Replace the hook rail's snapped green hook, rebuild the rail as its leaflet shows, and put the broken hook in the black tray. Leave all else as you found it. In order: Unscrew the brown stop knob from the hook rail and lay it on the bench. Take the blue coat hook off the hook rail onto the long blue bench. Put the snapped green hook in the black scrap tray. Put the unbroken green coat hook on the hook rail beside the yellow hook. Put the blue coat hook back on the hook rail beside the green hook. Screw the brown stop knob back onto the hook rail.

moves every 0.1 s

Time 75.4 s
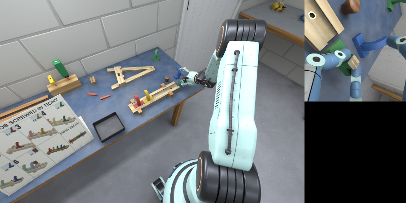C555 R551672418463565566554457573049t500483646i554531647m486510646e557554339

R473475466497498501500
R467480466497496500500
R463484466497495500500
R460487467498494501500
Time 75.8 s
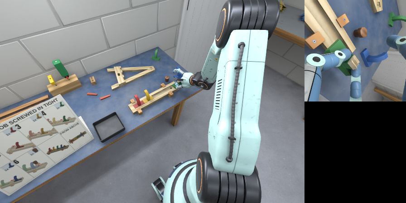C555 R537663402460568562551460576049t500483646i554531647m486510646e549540330

R459489469498493501500
R458491469498492501500
R457492470498492501500
R457494471498492501500
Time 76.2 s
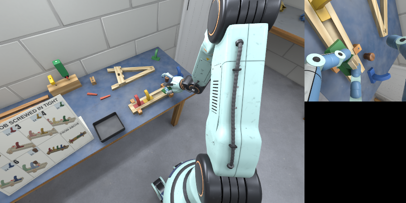C555 R518658389453569556543462582049t500483646i554531647m486510646e540533324

R456495471499491501500
R456495471499490501500
R456496472499489501500
R457497473499489501500
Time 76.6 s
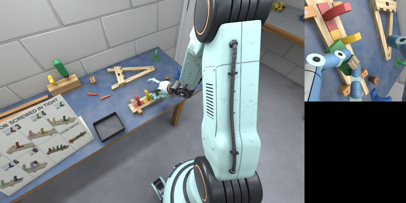C555 R499656376445569548531464588049t500483646i554531647m486510646e531530319

R456498473500489501500
R455499473500489501500
R455500473500489501500
R456501474501489501500
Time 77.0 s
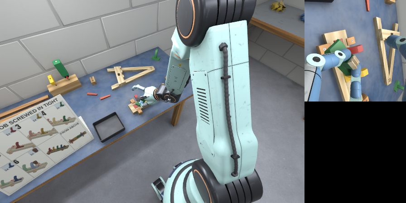C555 R478656363438568538516464592049t500483646i554531647m486510646e522529316

R456502474501488502500
R455503474500488502500
R456504475500489502500
R455505475501489502500
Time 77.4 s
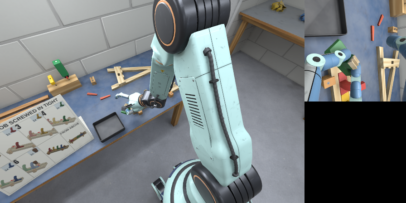C555 R458657352431567528501463593049t500483646i554531647m486510646e512531314

R455507475501488502500
R456510476501489502500
R459514478501490502500
R463516480501491502500
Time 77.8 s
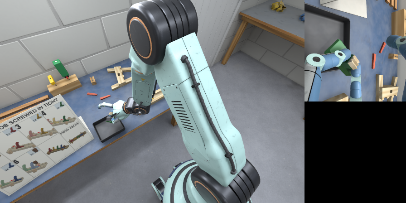C555 R438662341426565517487461591049t500483646i554531647m486510646e500537313

R474517486500494501500
R486516492499497500500
R494510497
hold
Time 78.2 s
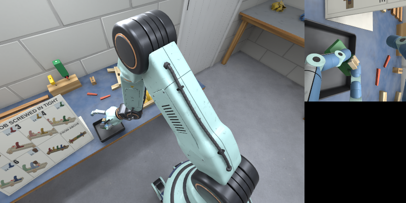C555 R430668336424564512482461590049t500483646i554531647m486510646e493543314

hold
R500510500
R499521499
R499525500
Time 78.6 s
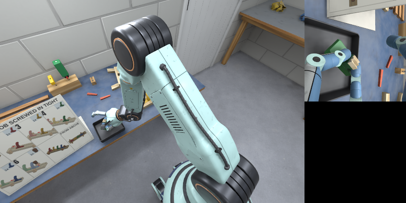C555 R430673336424564512482462591049t500483646i554531647m486510646e491547316

R500523500
R501519500
R501513500
R500506500
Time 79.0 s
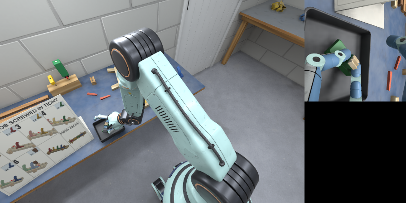C555 R430681336424564512482462591049t500483646i554531647m486510646e488554320

R500502500
hold
hold
Rt500488500m490506500
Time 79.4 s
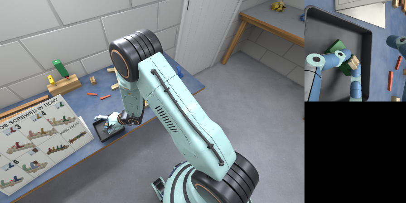C555 R430682336424564512482461591049t500483646i554531647m486510646e488555320

Rt500485498m491505498
Rt500488497
Rt500492500m492504500
Rt500499502m496501502
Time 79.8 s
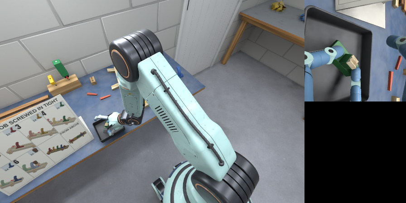C555 R430681336424564512482461591065t500469644i554531647m477515645e488555320

Rt500502502m498500502
Rm501499501
hold
hold
hold
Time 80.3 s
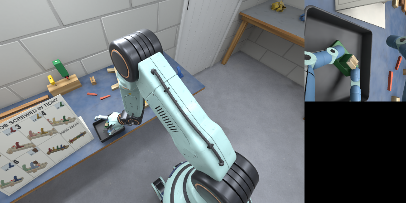C555 R430681336424564512482461591064t500471646i554531647m475514646e488555320

R502489500
R504478499
R506471499
R508469500499500500500
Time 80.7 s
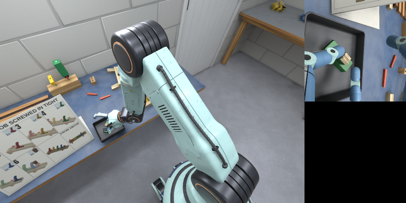C555 R432673336424564513482461591064t500471646i554531647m475514646e491547317

R514471509498503498500
R521474519497507497500
R527480528496510495500
R532487533494512493500
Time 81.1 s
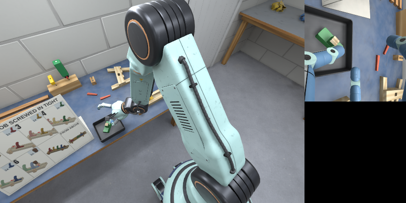C555 R441662344429568517489466593064t500471646i554532647m475514646e502536313

R534491536493514493500
R534493537493515493500
R534494537493515493500
R534495537494515493500
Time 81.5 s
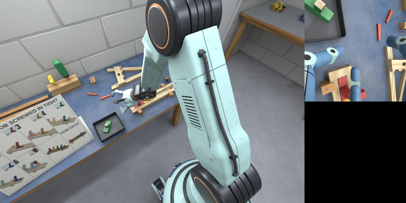C555 R456659360440577523507477597064t500471646i554532647m475514646e511531313

R535496537494515494500
R535496537494515495500
R534497537495516496500
R534497537495516496500
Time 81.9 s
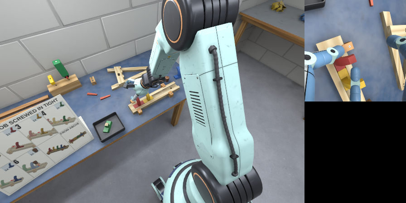C555 R473657376452583528528484595064t500471646i554532647m475514646e517530316

R534498537495516497500
R535498538496516497500
R535498537496516497500
R534498536497516497500
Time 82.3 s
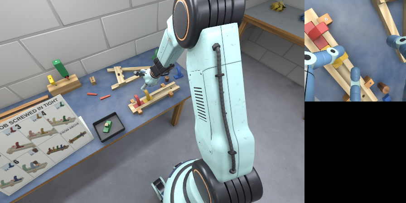C555 R489657393463588531549490587064t500471646i554532647m475514646e523533320

R534498537498516497500
R534499537498515497500
R534500537499515497500
R534500537500516496500
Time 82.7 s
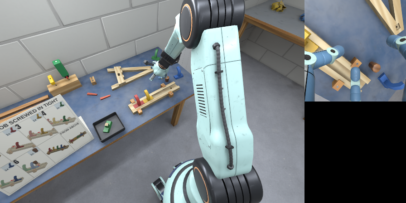C555 R504656409475590535567490574064t500471646i554532647m475514646e527537326

R535499537501517496500
R534500537502517496500
R534500536504516496500
R534500536505516496500
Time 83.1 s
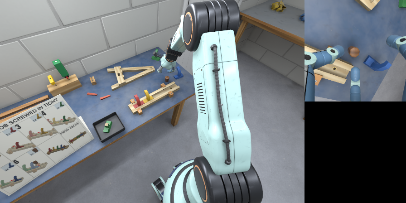C555 R520656426490590542582484555064t500471646i554532647m475514646e530544332

R534501536505517496500
R533502536506516496500
R533502535508515497500
R531501532508515497500
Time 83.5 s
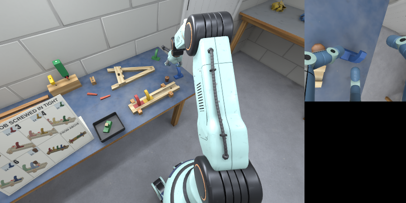C555 R536657442506586550592476532064t500471646i554532647m475514646e534552339

R523501525507511498500
R516501518505507499500
R508501509503504499500
R502500502
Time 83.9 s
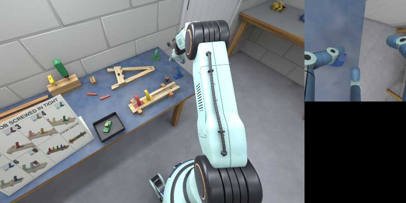C555 R544657450514582555594472518064t500471646i554532647m475514646e535558342

hold
hold
hold
hold
B503501500
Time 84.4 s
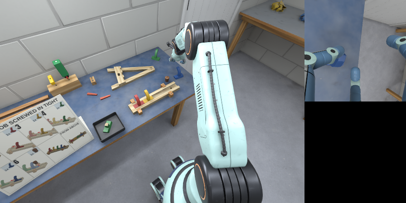C555 R544657450514582555594471518064t500471646i554532647m475514646e535558342

B512504500
B524509500
B537515500
B547519499
